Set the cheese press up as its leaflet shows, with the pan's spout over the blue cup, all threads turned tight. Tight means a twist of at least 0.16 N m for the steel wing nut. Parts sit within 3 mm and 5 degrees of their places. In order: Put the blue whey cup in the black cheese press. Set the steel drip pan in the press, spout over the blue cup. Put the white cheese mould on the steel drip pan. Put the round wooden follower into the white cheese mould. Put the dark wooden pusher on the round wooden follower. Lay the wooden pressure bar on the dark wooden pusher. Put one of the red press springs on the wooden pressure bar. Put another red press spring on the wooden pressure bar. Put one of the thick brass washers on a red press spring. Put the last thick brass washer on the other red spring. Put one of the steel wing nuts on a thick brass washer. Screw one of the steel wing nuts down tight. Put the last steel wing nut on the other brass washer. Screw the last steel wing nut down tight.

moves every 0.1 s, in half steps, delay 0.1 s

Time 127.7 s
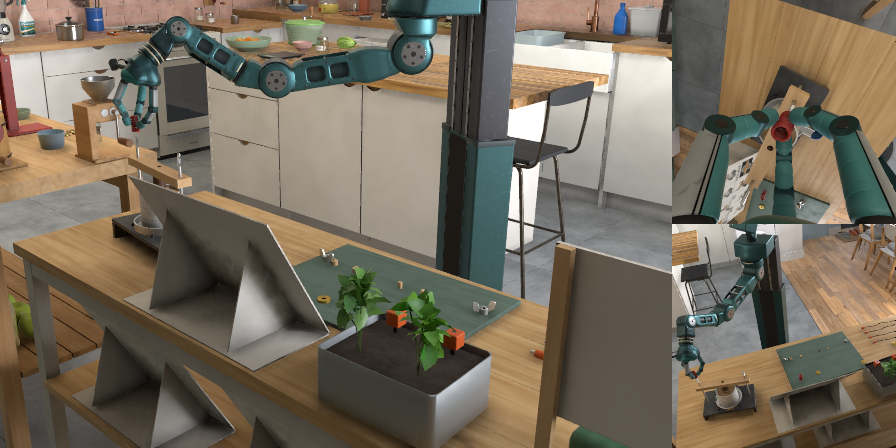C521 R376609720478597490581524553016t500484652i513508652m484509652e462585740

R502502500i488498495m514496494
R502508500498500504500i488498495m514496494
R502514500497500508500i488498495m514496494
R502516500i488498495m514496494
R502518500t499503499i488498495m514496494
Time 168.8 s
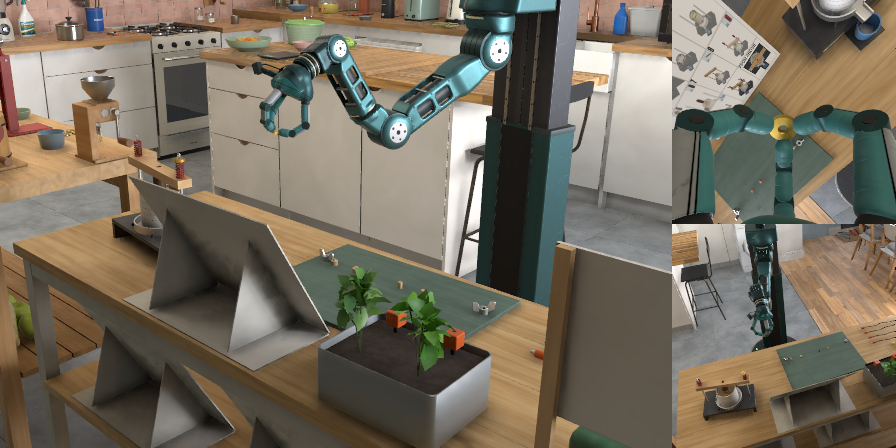C521 R462606689458588477554544572022t500480636i516509635m484509635e534614736

Ri496495497m504495497 B469502431
Ri496495497m504495497 B472502437
R500500496i496495497m504495497 B475501444
Ri496495497m504495497 B478501451
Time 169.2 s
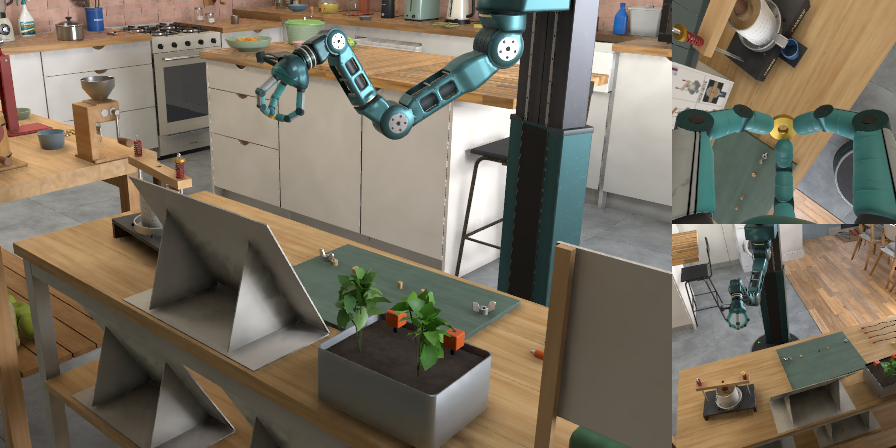C521 R460606727455588486567544560022t500480636i516509635m484509635e539614758

Ri496495497m504495497 B482501459
Ri496495497m504495497 B485501466
Ri497495497m503495497 B489501476
R498500496i497495497m503495497 B494501484
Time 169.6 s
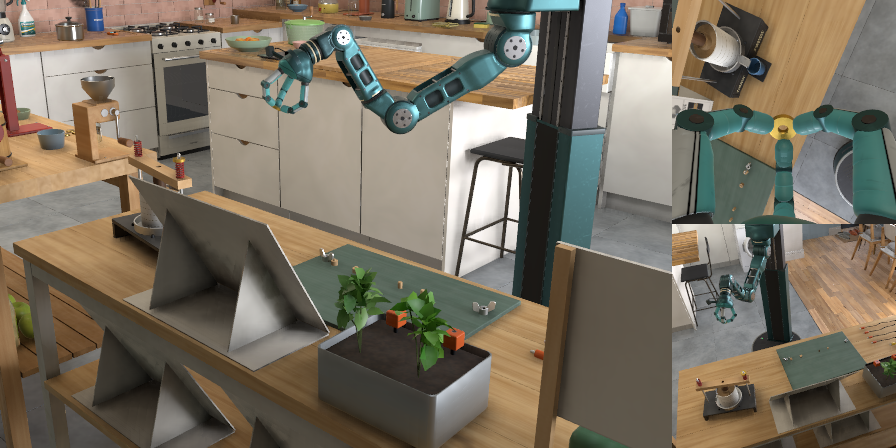C521 R462606748453588491573544552022t500480636i516509635m484509635e543614769

Ri497495497m503495497
Ri497495497m503495497 B507500498
R498502498500498498500i497495497m503495497 B517500500
Ri497495497m503495497 B529500500
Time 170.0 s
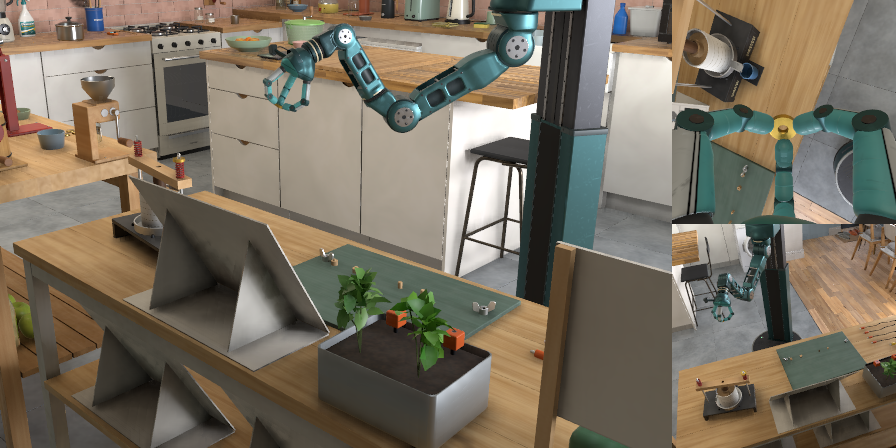C521 R462605749453588491574544551022t500480636i516509635m484509635e541614768

Rt500504497i497495497m503495497 B540500500
Ri497495497m503495497 B549500501
Ri497495497m503495497 B557500503
Ri497495498m503495498 B563500506
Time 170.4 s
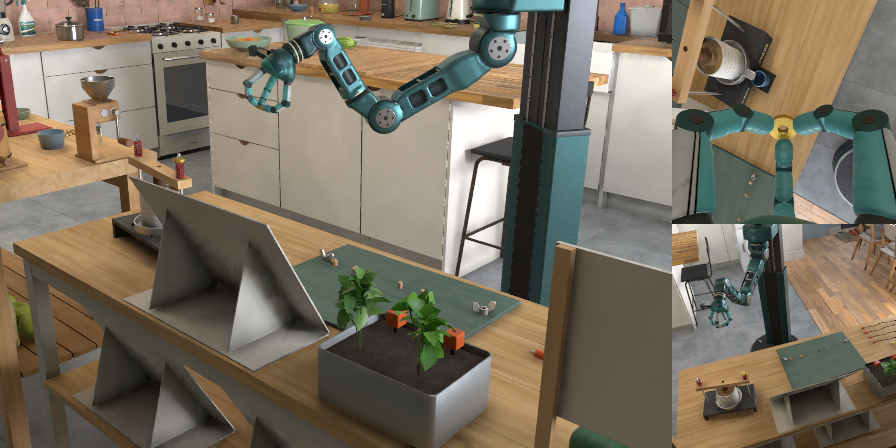C521 R445606742454588490573544553022t500480635i516509635m484509635e522614762

Ri497495498m503495498 B567500507
Ri497495498m503495498 B568500508
Rt500504498i497495497m503495497 B568500508
Ri497495497m503495497 B566500509
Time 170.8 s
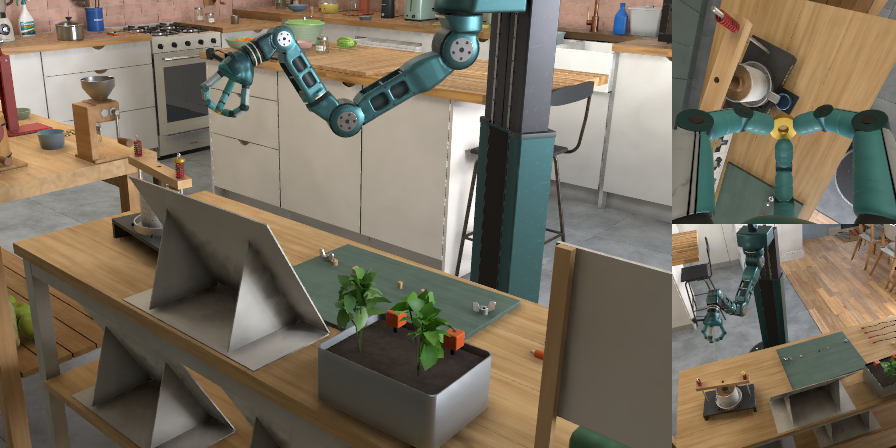C521 R418606730454588490572543555022t500480635i516509636m484509636e495614751

Ri497495497m503495497 B562500509
Ri497495497m503495497 B555500508
Ri497495497m503495497 B547500507
Ri497495497m503495497 B538500506
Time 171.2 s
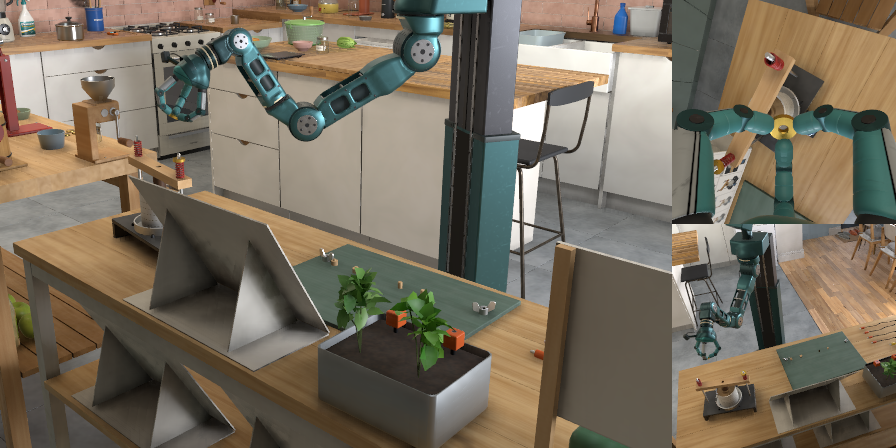C521 R395606718455589489570543556022t500480635i516509636m484509636e473614742

Ri497495497m503495497 B527500504
R506496501500500502500i497495497m503495497 B515500502
Ri497495497m503495497
Ri497495497m503495497
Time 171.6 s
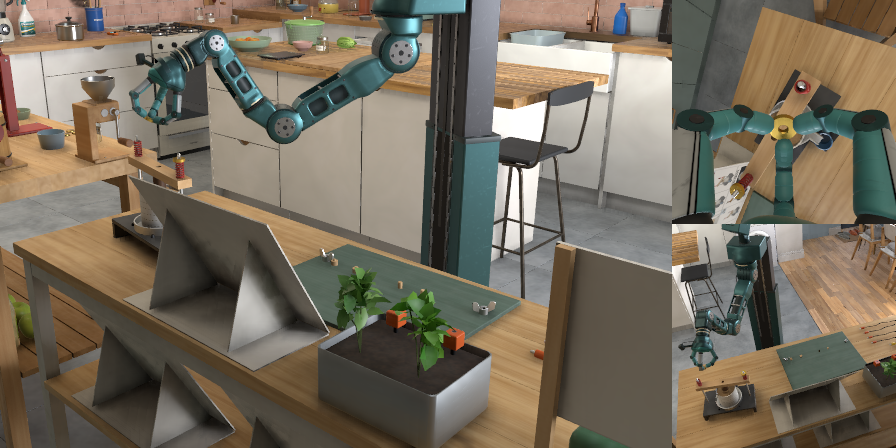C521 R386606713455588488570543557022t500480635i516509636m484509636e466614739

Ri497495497m503495497
R500500500i497495497m503495497
Ri497495497m503495497
Ri497495497m503495497
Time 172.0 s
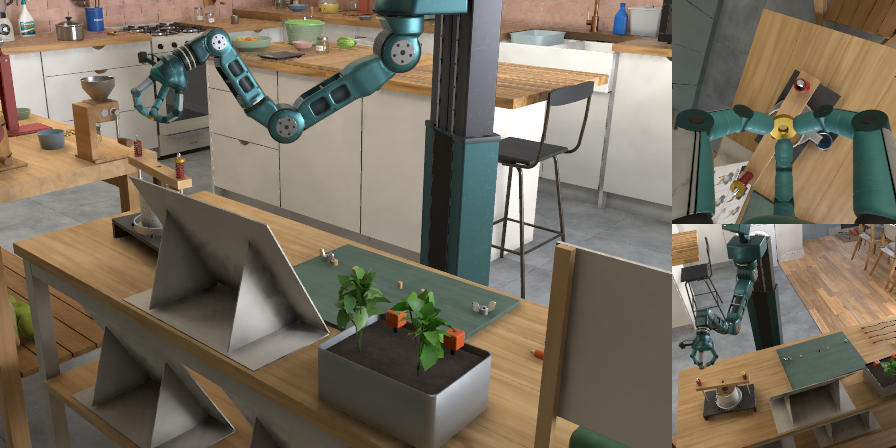C521 R387606714454588488570544557022t500480635i516509636m484509636e466614739

Ri497495497m503495497
Ri497495497m503495497
Ri497495497m503495497
Ri497495497m503495497
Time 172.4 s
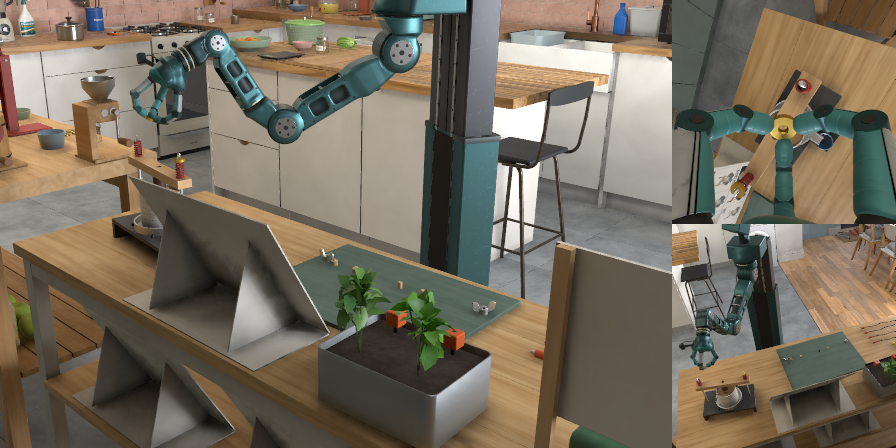C521 R387606713454588488569544557022t500480635i516509636m484509636e466614739

R498502500i497495497m503495497
R492506503501502494500i497495497m503495497
R485510508504506486500i497495497m503495497
R478512514504510478500i497495497m503495497
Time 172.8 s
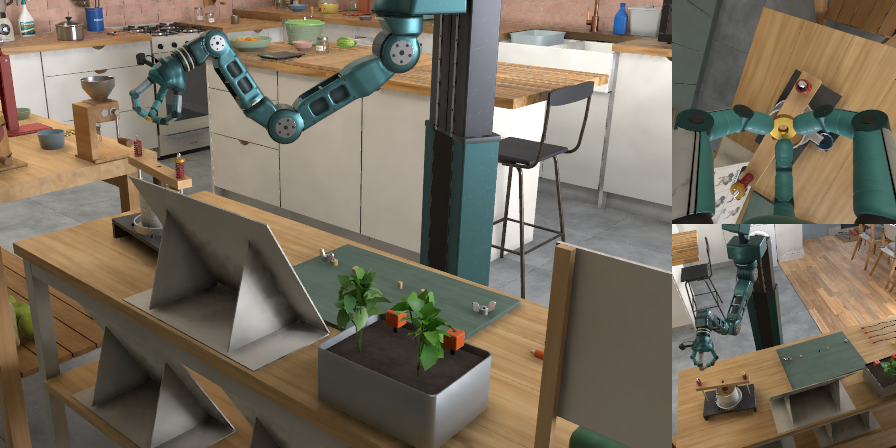C521 R386607714457590489571541557022t500480635i516509636m484509636e465612739

R474516513505510470500i497495497m503495497
R472516513508512467500i497495497m503495497
R475516511508512465500i497495497m503495497
R475516511508512467500i497495497m503495497
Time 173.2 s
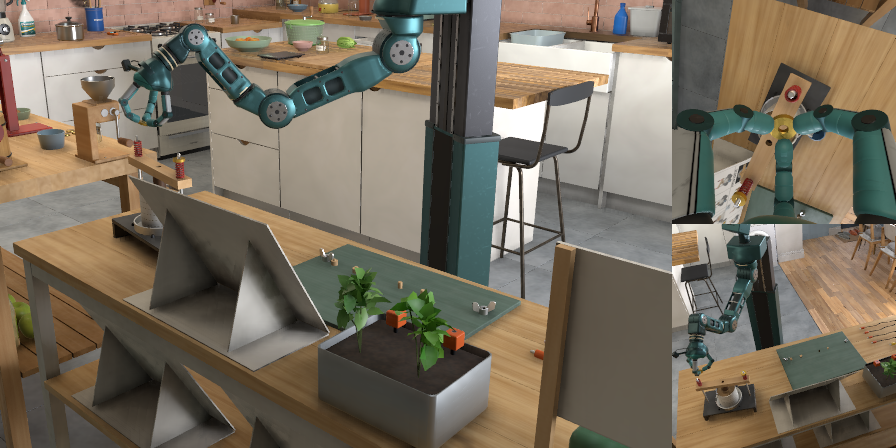C521 R381611717477597496583522552022t500480635i516509636m484509636e459598738

R477518511506510468500i497495497m502495497
R479518512505508476500i497495497m502495497
R483516510504506484500i497495497m502495497
R491510505503504492500i497495497m502495498
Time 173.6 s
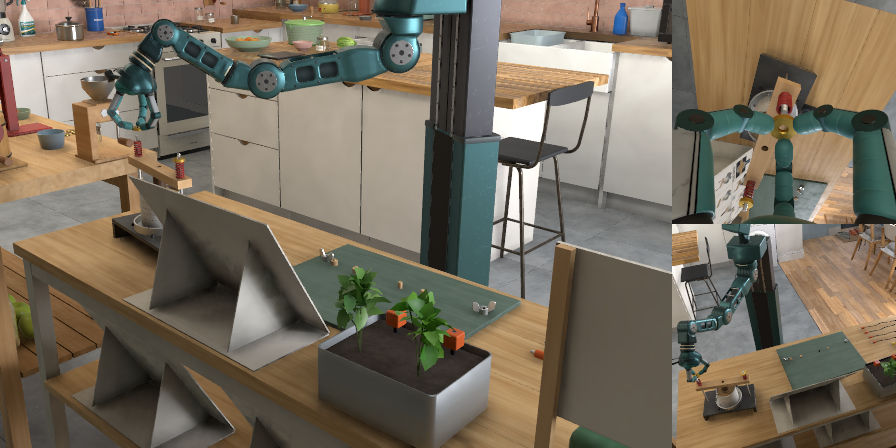C521 R377614719498600501589502546022t500480635i516509636m484509635e454579738

Ri497495497m502495498
Ri497495497m502495498
Ri497495497m502495498
R500502500i497495497m502495498
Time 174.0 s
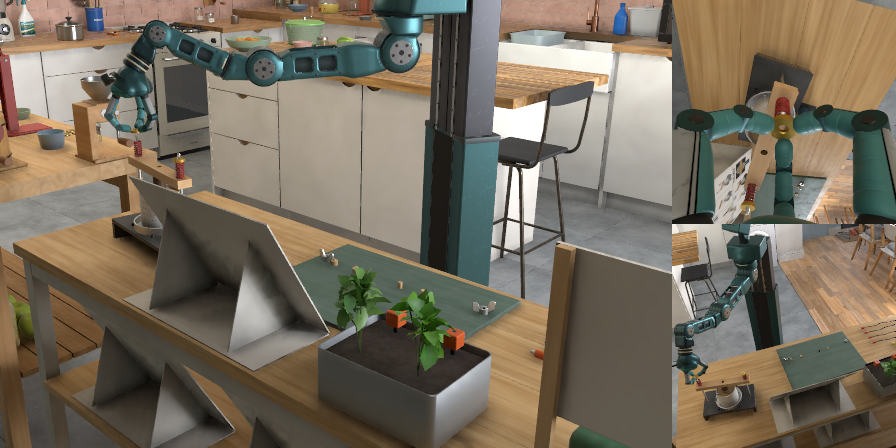C521 R377615720500600502589499545022t500480635i516509636m484509635e454578738

R498508500500500498500i497495497m502495498
R498514500500500496500i497495497m502495498
R500518498i497495497m502495498
R500524498i497495497m502495498
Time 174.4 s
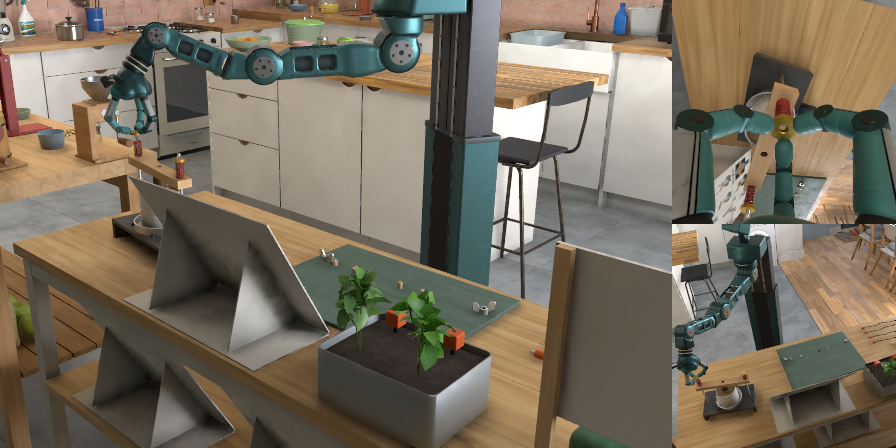C521 R377617720502600502589497545022t500480635i516509636m484509636e454576738

R500522500i497495497m503495498
R500516500i497495497m503495497
R500508500i497495497m503495497
Ri497495497m503495497
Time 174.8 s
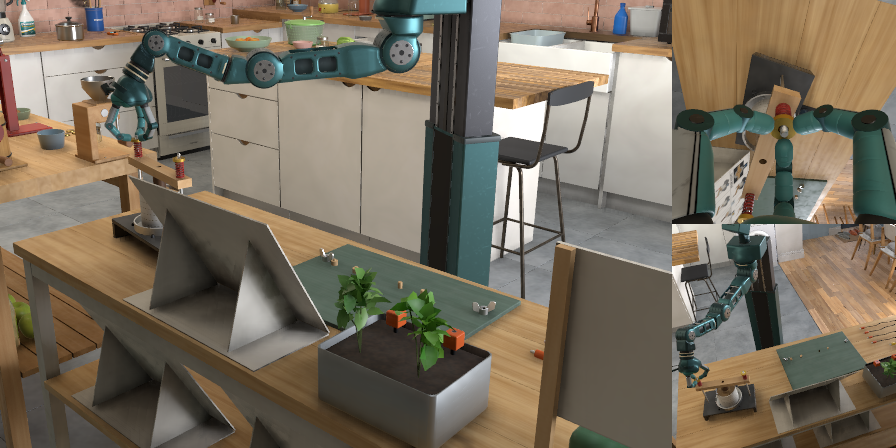C521 R377621720502600502589498545022t500480635i516509636m484509636e454579738

Ri497495497m502495497
R500500500i497495497m502495497
Rt500503498i498496497m502496498
Rt500501499i499498499m501498499
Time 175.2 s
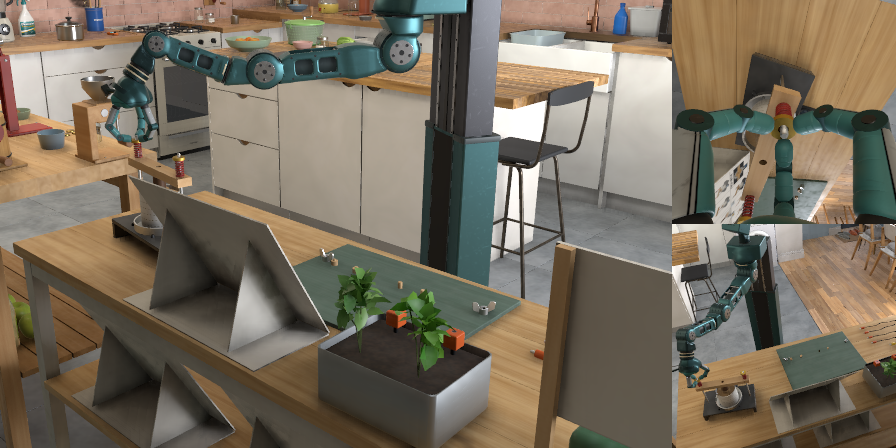C521 R377621720502600502589498545022t500480635i516509636m484509635e454579738

Rt500499500i501500500m500500501
Ri501501500m499501500
Rt500498500i502501500m498501500
Rt500497500i503502500m497502500
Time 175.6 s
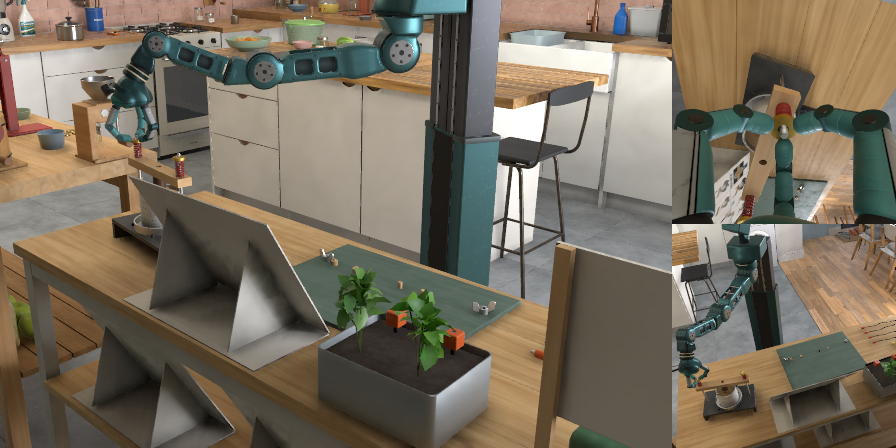C521 R377621720502600502589498545023t500480635i517510636m483510636e454579738

Rt500495500i505503500m495503500
Rt500496501i504502501
Rt500497501i503502501m497502501
Rm498501501
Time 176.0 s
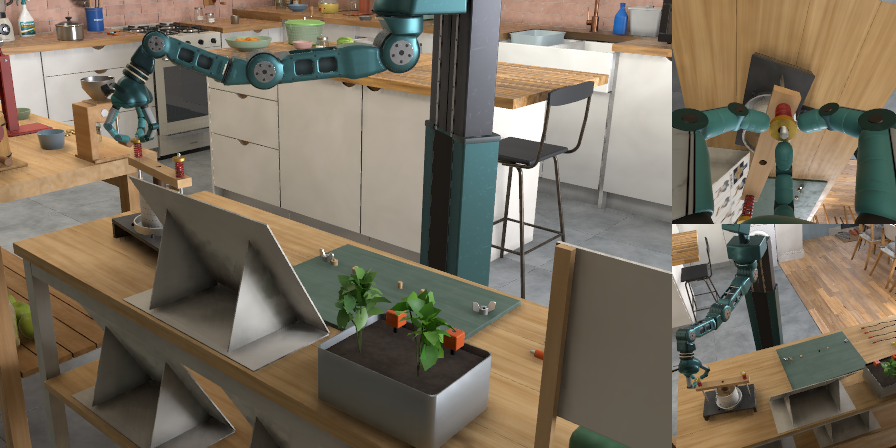C521 R377621720502600502589498545033t500475636i521512636m479512636e454579738

R500498500t500500501m500500501
R502480498500498502500t500501500
R505460494500496504500t500501500
R522454482499492506500
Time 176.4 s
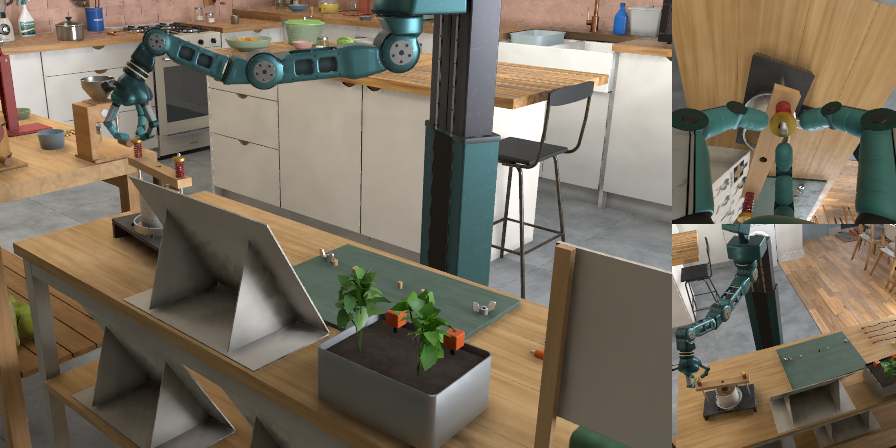C521 R377617719500600502589499546034t500475637i522513636m478513637e454579738

R540460468497488508500
R553468460497484512500
R563478455496482516500
R576490452496480518500
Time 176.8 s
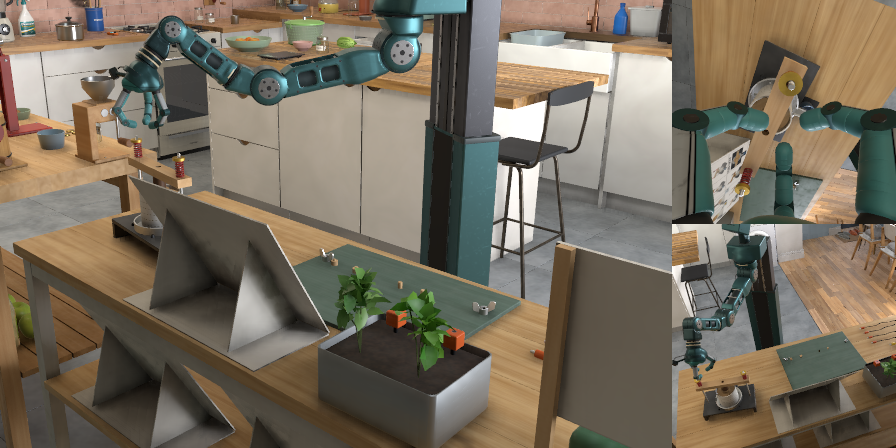C521 R387610711491600499583508555034t500475637i522513636m478512637e458593734

R584500449494478521500
R591504446493476523500
R593508444493474525500
R593512446493472525500
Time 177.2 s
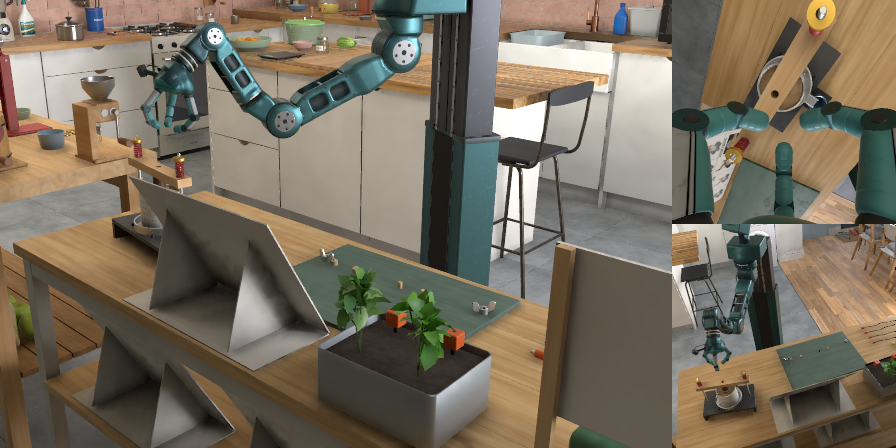C521 R404610700473596492569525568034t500475637i522513636m478512637e468613729

R593516446491472525500
R595518446491472523500
R597518446492470521500
R597520446494468521500
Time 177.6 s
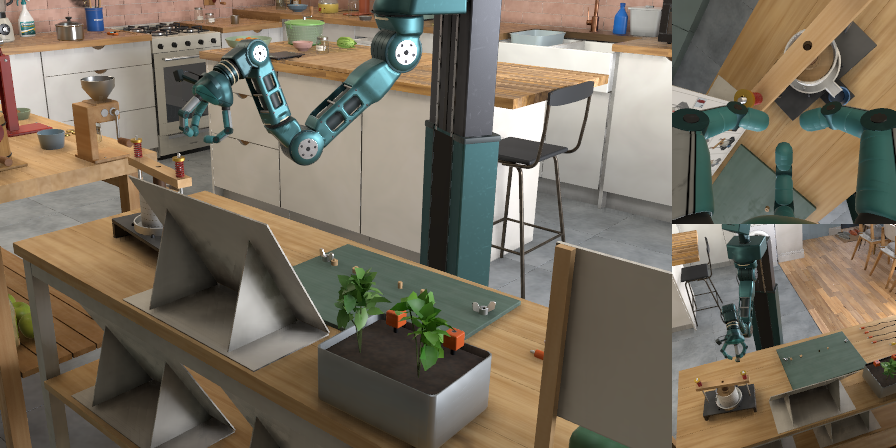C521 R424613689459589479548540578034t500475637i522513636m478512637e482628727

R597522444494468517500
R597522444494468513500
R597522446497468510500
R597524446499466508500
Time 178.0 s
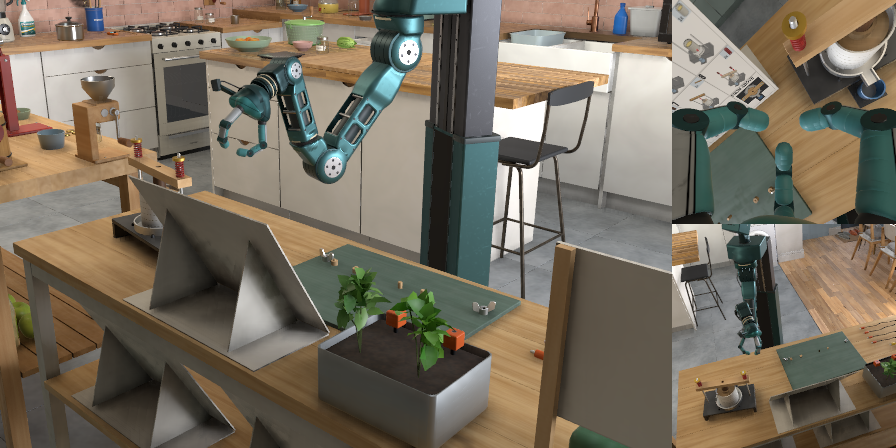C521 R444618677455583466524547585034t500475637i522513636m478512637e496639725

R597524446504464504500
R595524446506466501500
R595524446508466497500
R595526446511464495500
